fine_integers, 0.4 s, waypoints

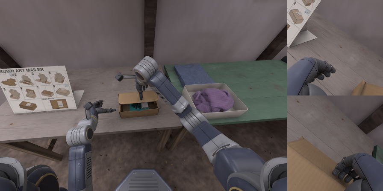R 509 20 196, -11 -2 -99, 98 14 -12, 58, tips 15 10 124, 21 84 125, 4 84 125, -12 84 122, -27 86 109. L 466 212 136, 67 -53 -52, -57 -82 9, 96, tips 15 9 124, 21 -102 125, 4 -102 125, -12 -103 122, -28 -101 104. Base. Head 0 48. Camera 111 1 624, 67 0 -74, 0 -100 0
50931,1978,19582,-20061,-23157,1355,5840,1466,1030,12404,2090,8368,12511,428,8372,12474,-1244,8371,12191,-2743,8562,10892,46571,21222,13613,23623,-6775,12758,9599,1482,894,12383,2117,-10215,12511,443,-10196,12498,-1227,-10278,12166,-2795,-10083,10423,0,0,0,4,8385

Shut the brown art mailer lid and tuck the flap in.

50989,2020,19527,-20062,-23157,1365,5905,1483,1011,12406,2087,8428,12509,432,8392,12477,-1240,8391,12193,-2747,8579,10888,52582,23310,14625,21951,-12855,9836,9569,1489,882,12387,2112,-10212,12512,448,-10213,12497,-1213,-10242,12147,-2814,-10204,10356,9,20,2,-19,8377
